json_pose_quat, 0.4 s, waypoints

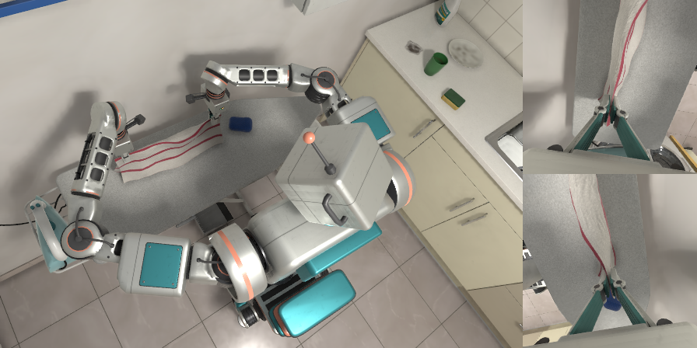R 582 56 1008, 1 0 -100, 100 3 1, 2. L 569 398 1008, 2 0 -100, -100 -2 -2, 2. Camera -42 426 2141, 28 -34 -90, -50 -85 17
{"right": {"position": [0.582, 0.056, 1.008], "rotation": [0.005, 0.697, 0.717, 0.005], "gripper": 0.002}, "left": {"position": [0.569, 0.398, 1.008], "rotation": [0.005, -0.713, 0.701, -0.006], "gripper": 0.002}}

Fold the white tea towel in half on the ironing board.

{"right": {"position": [0.618, 0.059, 1.035], "rotation": [0.009, 0.692, 0.722, 0.010], "gripper": 0.000}, "left": {"position": [0.600, 0.402, 1.035], "rotation": [0.012, -0.725, 0.688, -0.012], "gripper": 0.000}}
